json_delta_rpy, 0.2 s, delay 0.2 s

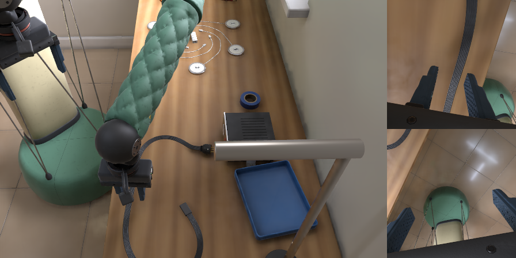R 592 -195 286, 0 0 -100, 0 -100 0, 110. L 823 -165 41, -1 0 -100, -75 -66 0, 38. Camera 1228 -378 792, -45 47 -76, 73 69 0

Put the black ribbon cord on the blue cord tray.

{"right": {"position": {"x": -0.2, "y": 0.3, "z": 0.2}}, "left": {"position": {"x": -0.5, "y": -1.1, "z": -0.8}, "rotation": {"roll": 0.1, "pitch": 0.2, "yaw": -0.1}}}
